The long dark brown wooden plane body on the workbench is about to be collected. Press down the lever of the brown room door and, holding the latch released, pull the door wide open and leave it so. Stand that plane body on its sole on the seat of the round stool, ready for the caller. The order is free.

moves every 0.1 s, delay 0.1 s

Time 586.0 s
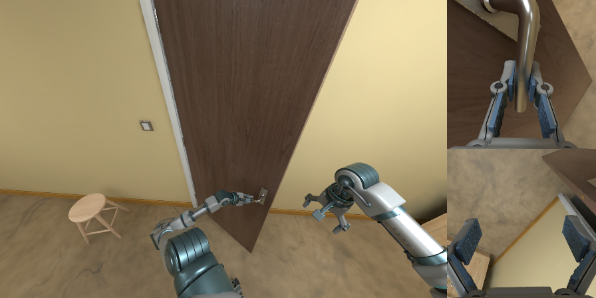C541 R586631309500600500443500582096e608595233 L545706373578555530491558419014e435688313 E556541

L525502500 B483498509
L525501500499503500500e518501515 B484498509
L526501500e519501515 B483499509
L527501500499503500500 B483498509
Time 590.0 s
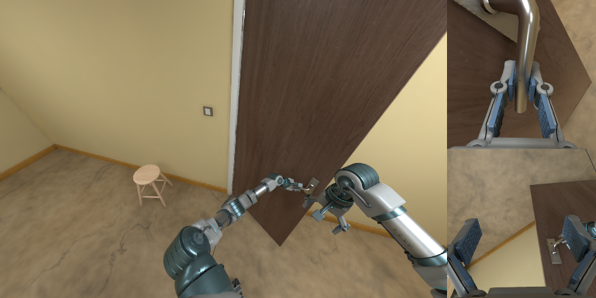C542 R585631309500600500443500582096e608595232 L623706392583554512473558423014e514674335 E556541

hold
L507502488
hold
hold
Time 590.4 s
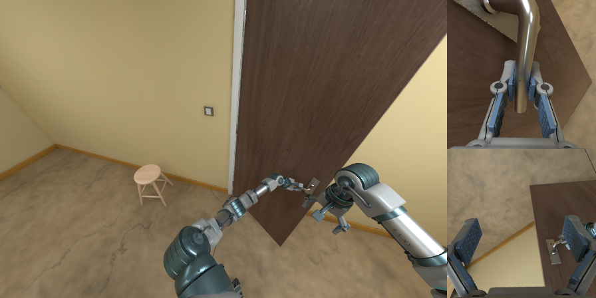C542 R586631309500600500443500582096e609595232 L624706392583554512473558423014e515673335 E556541

L500498496500500500500
L494498492500501500500
L486498487500503500500
L478500479498505500500
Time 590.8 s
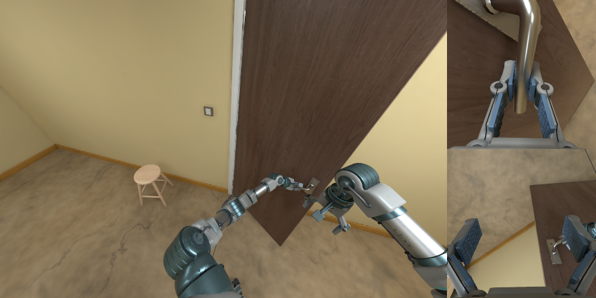C541 R585631309500600500443500582096e607595232 L620706392583554512473560425014e509676336 E556541

L472501476497506500500
L465501474497507500500
L460501472497508500500
L455502472497508501500
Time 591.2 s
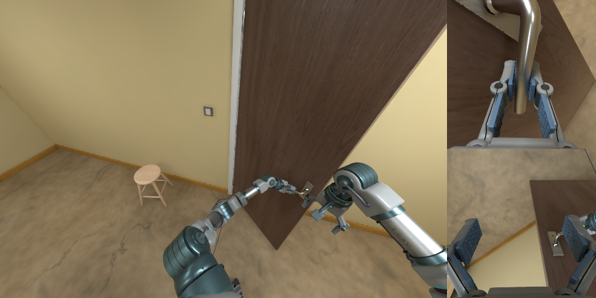C541 R585631309500600500443500582096e607595233 L607705384585553504465560428014e492684336 E556541

L453503473497509501500
L452503474497509501500
L451503476497509501500e453500499
L450503478497508501500
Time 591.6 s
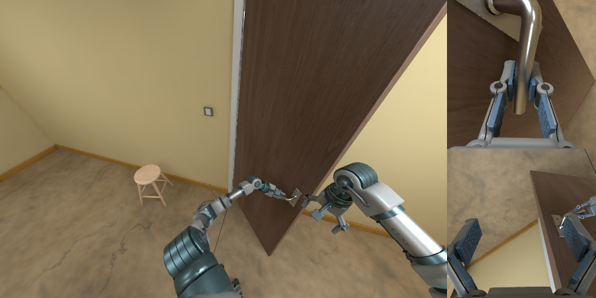C541 R585631309500600500443500582096e607595233 L588705376584553493457560433015e476686336 E556541

L449503480498508501500
L449503482498509502500
L448504483498509502500
L448504485497508501500
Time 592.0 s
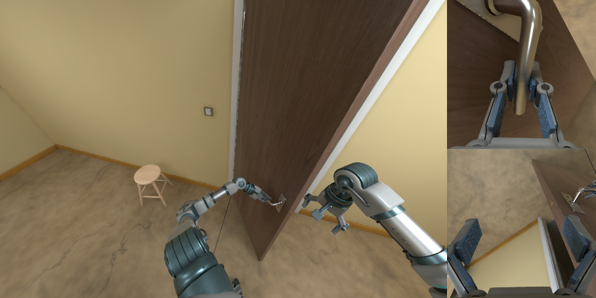C541 R585631310500600500443500582096e607595234 L563705369582553480446560441015e450682334 E556541

L447504487497508502500
L446503489498508502500
L446503491498509502500
L446503493498509501500
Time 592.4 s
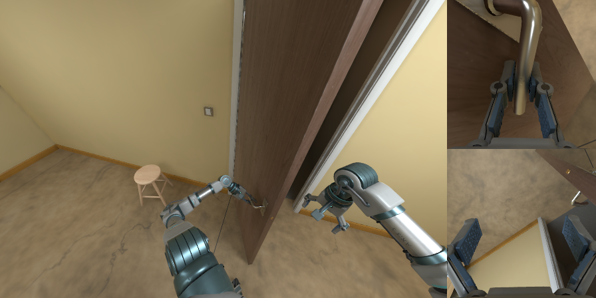C541 R585631310500600500443500582096e607595234 L542705366579554470439560448015e438678331 E556541

L446503495498508501500
L446503497498508502500
L446503499498508502500
L446503501498508502500
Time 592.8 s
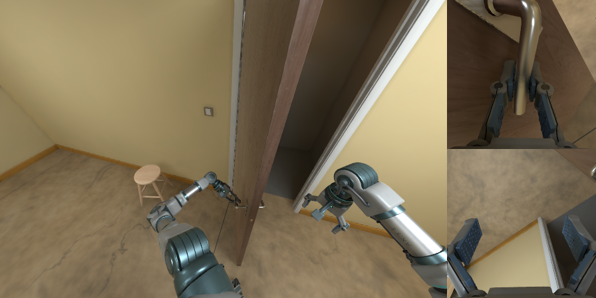C541 R585631310500600500443500582096e607595234 L519705366574553459433560457015e427673327 E556541

L446503503498508502500
L446503505498508502500
L447503507498508502500
L450502508498508502500
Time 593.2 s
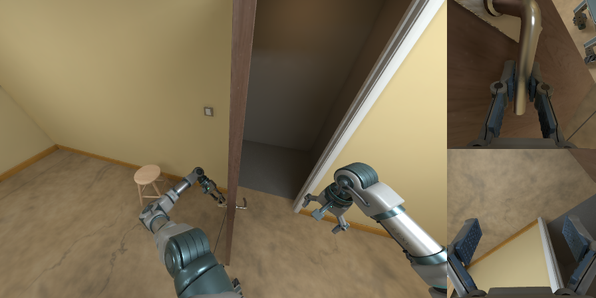C541 R585631310500600500443500582096e607595234 L496705369567553449427560467015e421668326 E556541

L454502508498507502500e498483512
L461502507498505503500e496476515
L468502505498504503500e497474516
L476502503499503502500e501483513
